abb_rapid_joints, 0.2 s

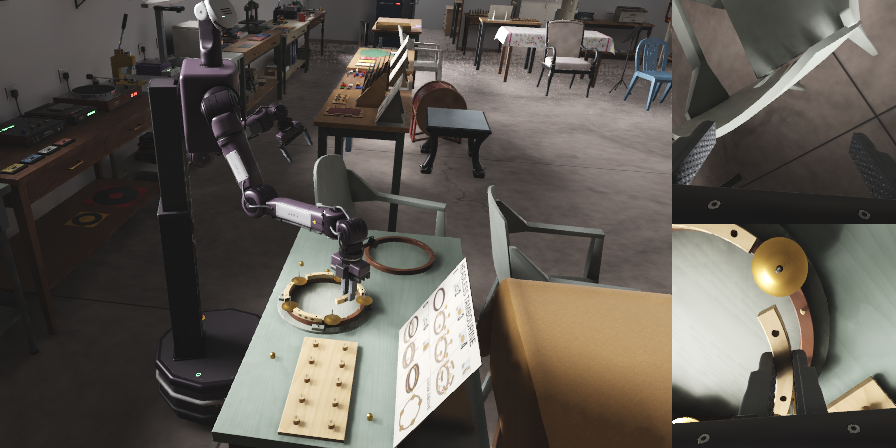R joints 19 22 42 68 20 -97 79, 399 -625 84, -1 0 -100, 56 -83 -1, 13. L joints -21 -6 16 137 -2 -87 -79, 399 319 195, 46 13 -88, -78 -41 -47, 110. Torso joints 827. Base. Camera 62 -1893 973, 20 87 -45, 98 -21 3
T_ROB_R: MoveAbsJ [18.8,21.8,42.2,68.0,20.5,-97.0,79.0], vmax, fine, tool0;
T_ROB_R: g_MoveTo 13.3;
T_ROB_L: MoveAbsJ [-20.8,-6.4,15.7,137.3,-1.9,-86.9,-79.0], vmax, fine, tool0;
T_ROB_L: g_MoveTo 110.0;
Set_torso [827.2];
Set_base [0.0,0.0,0.0];

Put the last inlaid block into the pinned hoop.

T_ROB_R: MoveAbsJ [22.3,23.6,42.5,60.3,19.4,-92.6,78.9], vmax, fine, tool0;
T_ROB_R: g_MoveTo 0.3;
Set_base [0.0,-0.2,0.0];
